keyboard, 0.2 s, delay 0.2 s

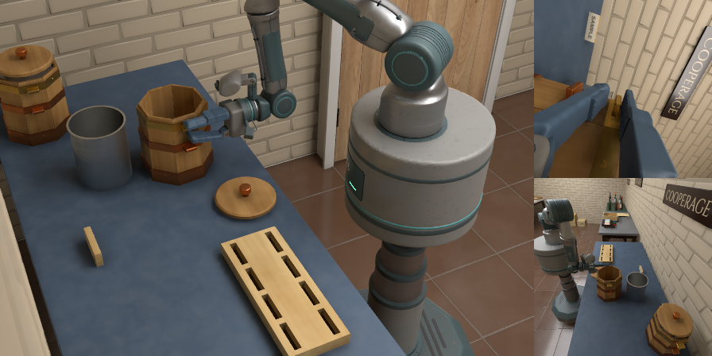R -196 1061 1503, -88 -1 -47, 2 -100 -2, 22. Base. Camera 1247, 0 63 77, 100 1 0

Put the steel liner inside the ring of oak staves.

> d3 r1 s4
